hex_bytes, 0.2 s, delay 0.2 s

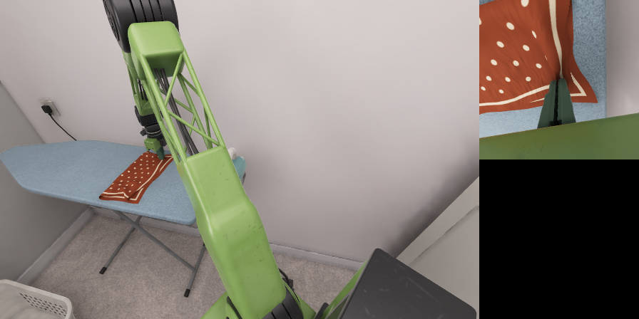R -373 630 775, 0 100 -1, 25 1 97, 2. Base. Camera 1512, 0 63 78, 100 0 0

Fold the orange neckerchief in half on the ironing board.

77583480780180386DFDB800800800
